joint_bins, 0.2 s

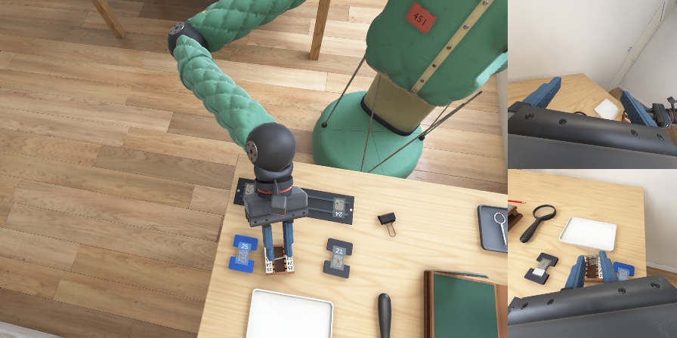R joints 67 32 -62 117 -129 63 17, 769 76 89, 55 61 -58, 81 -54 20, 26. L joints 55 96 -49 130 30 -15 -103, 690 459 247, 93 -35 -7, -34 -92 18, 110. Torso joints 474. Camera 807 92 675, -20 -28 -94, -70 72 -6

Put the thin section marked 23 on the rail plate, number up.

145 135 108 128 132 114 57 47 128 128 127 128 126 128 129 255 129
